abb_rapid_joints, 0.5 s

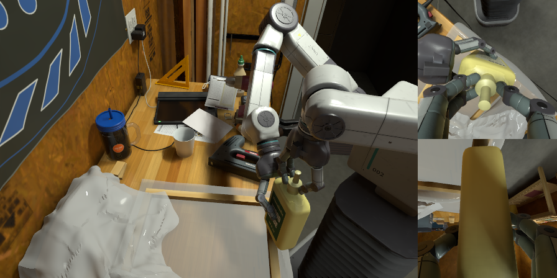R joints 2 125 -2 134 4 23 0, 484 -139 149, 30 76 -58, -93 37 0, 47, tips 0 -34 145, 12 30 146, -12 30 147. L joints 151 -6 -122 64 -30 89 136, 485 -136 263, 0 1 -100, 12 99 1, 20, tips 0 19 144, 12 -18 146, -12 -19 147. Torso joints 198. Camera 899 65 754, -47 -58 -66, -79 61 2
T_ROB_R: MoveAbsJ [1.9,125.2,-2.4,134.3,3.8,23.0,-0.2], vmax, fine, tool0;
T_ROB_R: g_MoveTo 46.7;
T_ROB_R: Set_thumb [0.0,-34.1,144.8];
T_ROB_R: Set_index [11.5,29.8,146.5];
T_ROB_R: Set_middle [-11.5,29.7,146.6];
T_ROB_L: MoveAbsJ [150.9,-6.2,-121.9,63.5,-30.2,88.8,136.5], vmax, fine, tool0;
T_ROB_L: g_MoveTo 20.5;
T_ROB_L: Set_thumb [0.0,19.0,144.5];
T_ROB_L: Set_index [11.5,-18.0,146.4];
T_ROB_L: Set_middle [-11.5,-19.2,146.6];
Set_torso [197.7];

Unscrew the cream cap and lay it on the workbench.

T_ROB_R: MoveAbsJ [2.2,125.2,-2.6,134.4,3.8,23.1,-0.2], vmax, fine, tool0;
T_ROB_R: g_MoveTo 31.7;
T_ROB_R: Set_thumb [0.0,3.8,129.0];
T_ROB_R: Set_index [11.5,-2.3,134.5];
T_ROB_R: Set_middle [-11.5,-2.9,134.4];
T_ROB_L: MoveAbsJ [151.7,-6.8,-121.3,60.2,-29.6,92.0,135.5], vmax, fine, tool0;
T_ROB_L: g_MoveTo 5.4;
T_ROB_L: Set_thumb [0.0,-5.2,133.4];
T_ROB_L: Set_index [11.5,2.1,137.3];
T_ROB_L: Set_middle [-11.5,3.8,136.5];
